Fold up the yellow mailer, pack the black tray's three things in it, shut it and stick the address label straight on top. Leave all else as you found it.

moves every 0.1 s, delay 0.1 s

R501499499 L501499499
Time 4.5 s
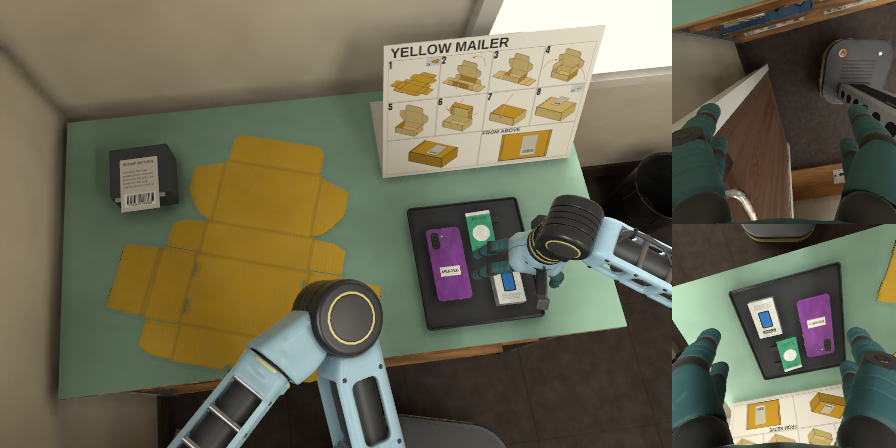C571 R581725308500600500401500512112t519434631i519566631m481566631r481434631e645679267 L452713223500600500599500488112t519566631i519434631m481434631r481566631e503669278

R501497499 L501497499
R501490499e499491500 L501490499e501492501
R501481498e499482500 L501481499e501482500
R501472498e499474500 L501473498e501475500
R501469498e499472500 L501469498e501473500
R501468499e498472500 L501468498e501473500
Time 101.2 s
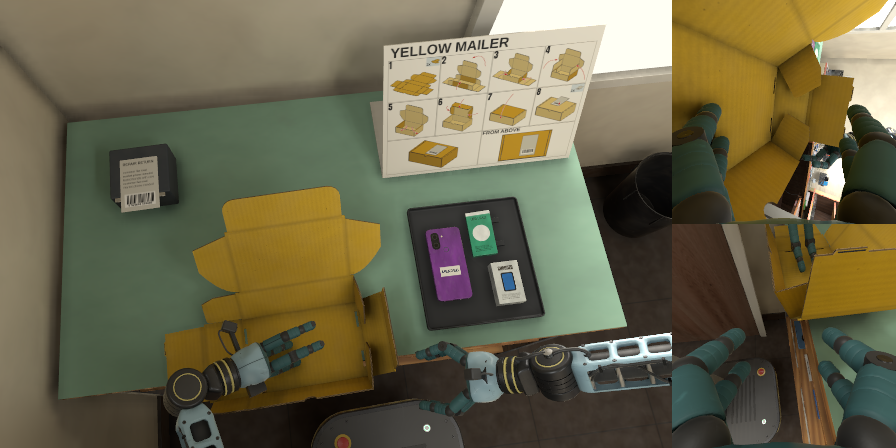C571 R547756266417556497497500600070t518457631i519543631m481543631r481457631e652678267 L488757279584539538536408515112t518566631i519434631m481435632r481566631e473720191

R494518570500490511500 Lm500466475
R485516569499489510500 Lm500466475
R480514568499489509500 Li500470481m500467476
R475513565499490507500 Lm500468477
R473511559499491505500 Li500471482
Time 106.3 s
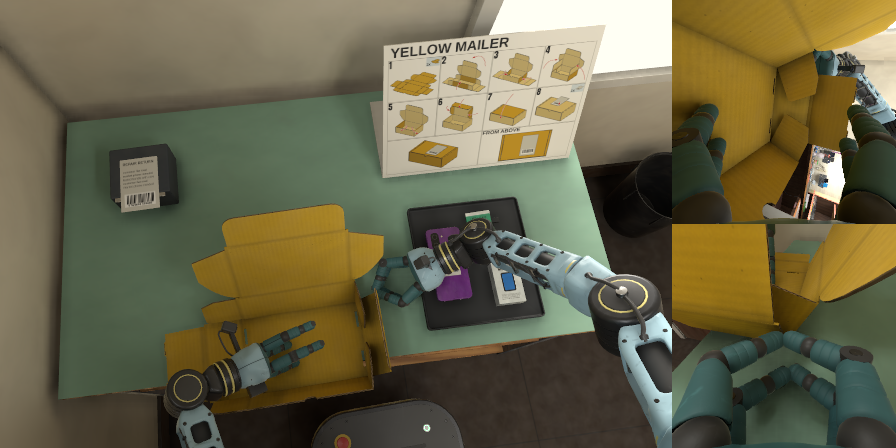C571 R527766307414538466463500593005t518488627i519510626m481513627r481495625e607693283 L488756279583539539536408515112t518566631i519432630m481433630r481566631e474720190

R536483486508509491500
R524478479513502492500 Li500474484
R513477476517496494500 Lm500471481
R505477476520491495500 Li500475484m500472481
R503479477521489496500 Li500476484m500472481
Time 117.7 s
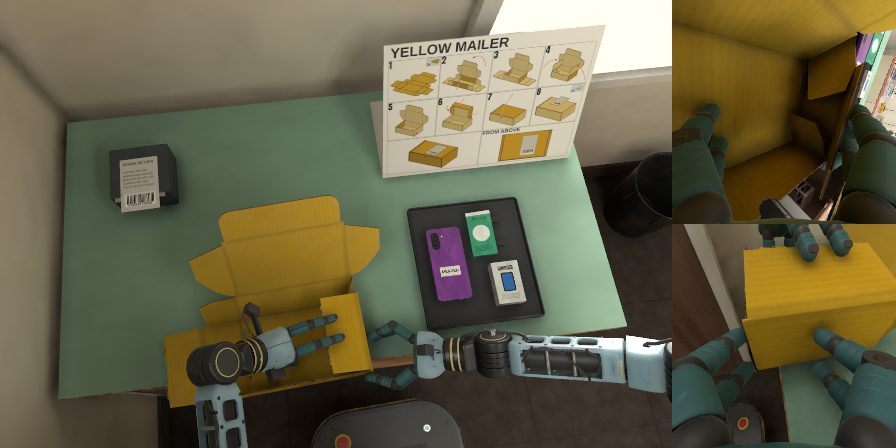C571 R523766275407537501501500600059t519461631i519536630m481537631r481463631e635702264 L492760282566571524566429526112t519566631i519434630m481434631r481566631e469720194

Ri500508502
Ri500507502
Ri500507502
hold
R497501502500500500500i500507502 L497501501500500500500i500487495
R497501502
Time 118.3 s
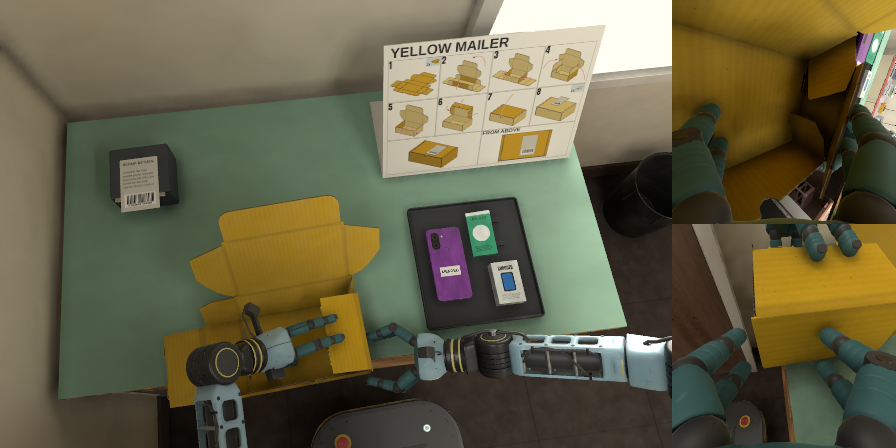C571 R523766274407537500500500600066t519458631i519540631m481542631r481458631e635702264 L492760282566571524566429526112t519566631i519434630m481434631r481566631e469720194

Ri500506501 Lt499495502
R500500499500499499500i500501500 L499502500
R501500499i500497499
R500500499i500496499 L501504499499500497500t500497501i500490495
R497500499500498499500 L502509498498500495500t500498500i500491495
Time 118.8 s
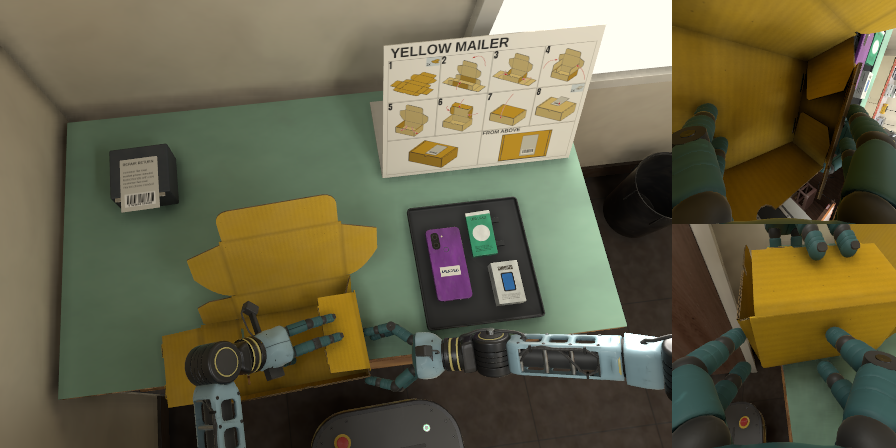C571 R523766274407537500500500600072t519458631i519546632m481542631r481458631e635702264 L492759282565572525567430526112t518564632i519431631m481434631r481566631e469720193

R495500500500497499500 L503512497497500493500i500492496
Ri500499500 Lt500499500i500493496
Lt501500500i500494496
R497500500i500498500
Lt501500500i500494496
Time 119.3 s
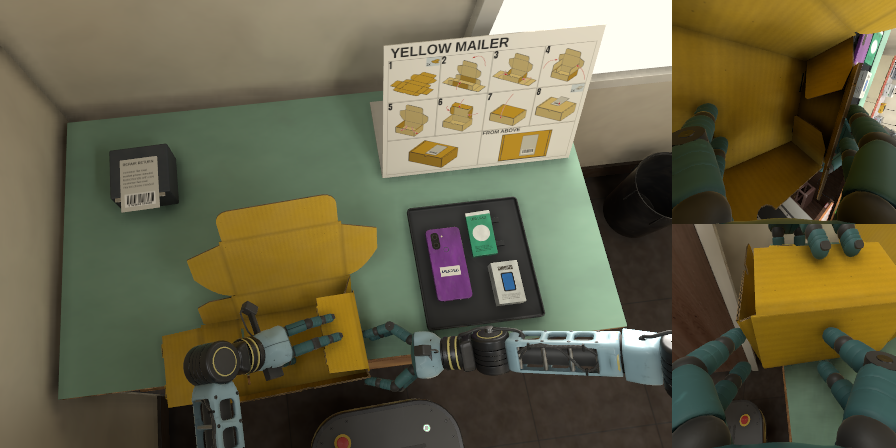C571 R522766274407537498498500600069t519458631i519543631m481542631r481458631e634701266 L491759282566571525566430526112t519565631i519432630m481434631r481566631e469720194

L505511498t499500500i500494497
hold
R498500500500500500500t500498500i500499500m500502500r500498500 Li500494498
R499500500500504500500 L505511497499500493500i500494499
R500500500500508500500 L505511496500500493500t500499501
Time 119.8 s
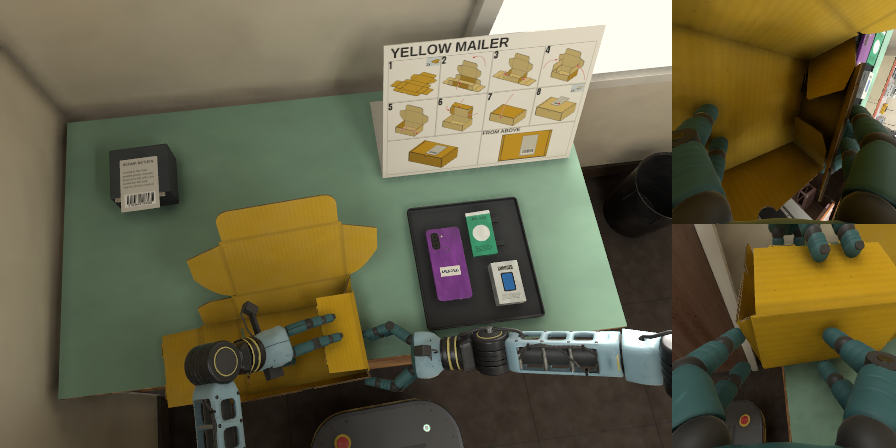C571 R522766274407537499499500600070t519456631i519543631m481543631r481457631e634701265 L491760282565571525567430526112t518566631i519433630m481434631r481566631e469720194

R500500501500511500500i500500501 Li500494499m500499500
R501501504500512500500 Lt501499501
R499500508500509500500i500501500 Li500494498
R496500512500504500500t500502500
R493500512500497500500 Lt500498501
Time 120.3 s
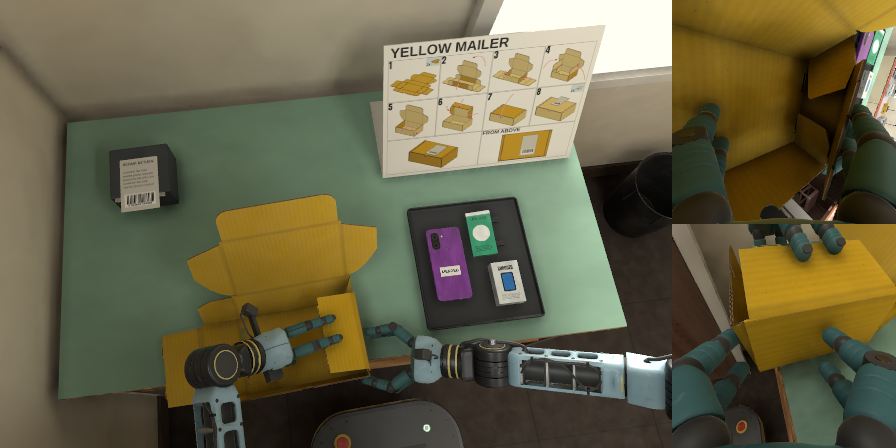C571 R522766276408537510511500599073t519454631i519543631m481544631r481456631e636706257 L491760282565571526567430525112t519567631i519433631m481435632r481566631e469720193

R492501510500491500500t500504501
R492501508500488500500t500505501 Lt500497501i500495498m500498499
R494501505499488500500t500505501
Rt500503500i500497500m500498500r500503500 Lt500497500i500496498
Rt500506500i500490501m500491500r500509500 Lt500497500i500497498
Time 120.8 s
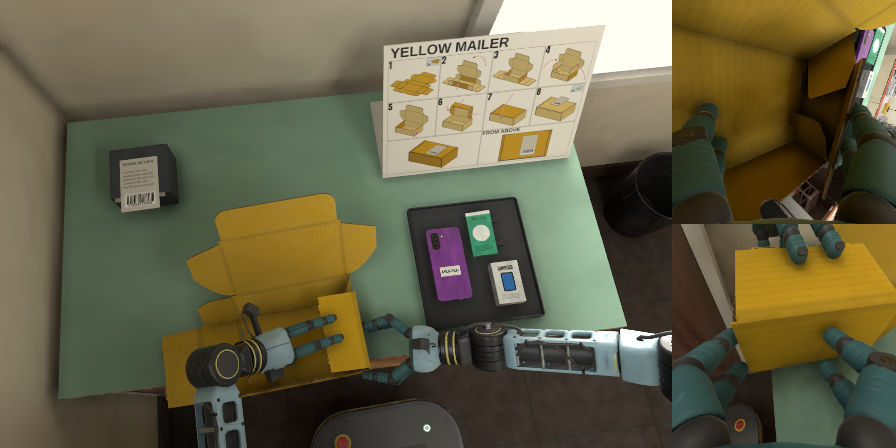C571 R521766278407536500500500600074t519453631i519543630m481543631r481455631e632701267 L492760282565572526568430524112t519566631i519431631m481433631r481566631e469720193

Rt500511500i500484500m500484499r500516499
R492500501500497499500t500514500i500481500m500483499r500518499 Lt499497501i500498499
Rt500511500i500485501m500492500r500513500 Li500499500
Rt500507500i500488501m500501500r500506500
R492500500500496499500i500490501m500506501r500502501 Li500499500m500500499
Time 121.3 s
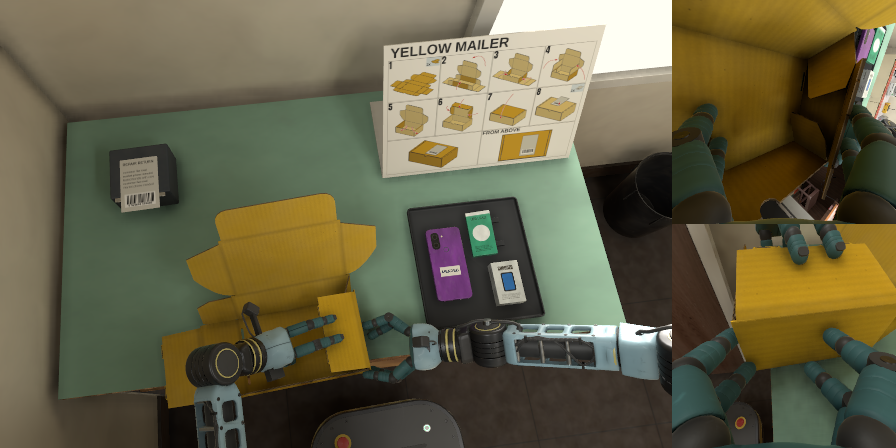C571 R521766278407537499499500600073t519453631i519543630m481529631r481463631e632701267 L492760282565572525568430524112t518566631i519432630m481434631r481566631e469720193

R494500498500492499500t500505500i500495501m500510500r500498500 Li500500501
R497500498500487499500t500502500i500500501m500513500r500493500
R499500499500482500500t500501500i500502501m500512500r500491500 Li500501500m500500501
R500500502499479500500r500493500 Li500501500m500500501
R500500503499477499500i500500502
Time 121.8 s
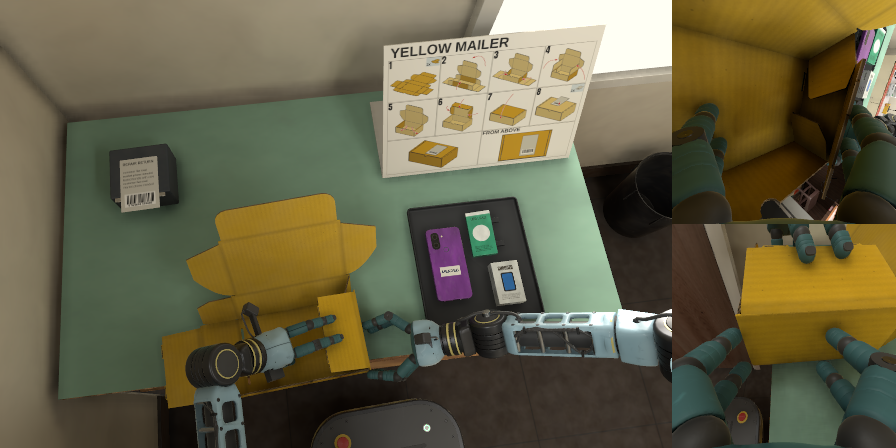C571 R523766278408536486485499599076t519454631i519546630m481543631r481456631e629696274 L491760282565572525568431525112t518566631i519433630m481434631r481566631e469720193

R499500504500476498500 Lt500497502
R499500504500477498500 Li500501501
R497500504500479498500i500499502m500501500
R496500502500483498500i500499502
R494500500500487498500
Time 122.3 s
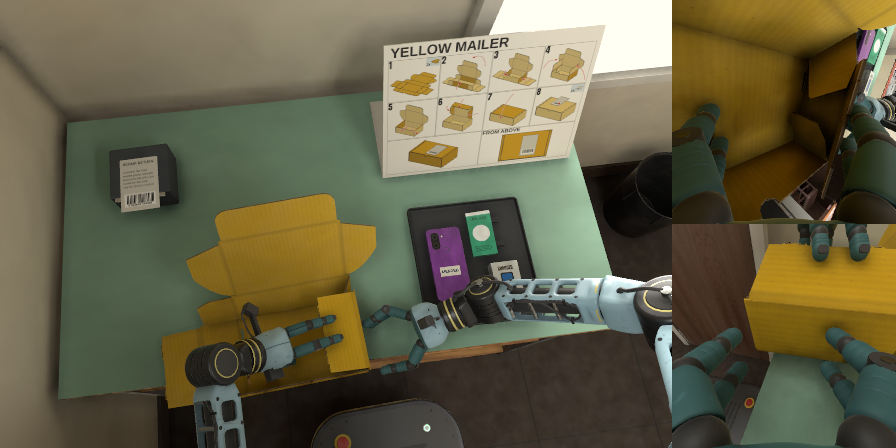C571 R526766281414537464461499592075t519454631i519545631m481545631r481455631e621690282 L491760282565572525567430525112t518566631i519434631m481435631r481566631e469720193

R493500498i500500502 Lt501497501
hold
Li500501501
Ri500501502
hold
R492500496t500498500i500503502m500502500r500498500 Lt500497501m500499499
R492501500500498499500i500504501 Lm500498499
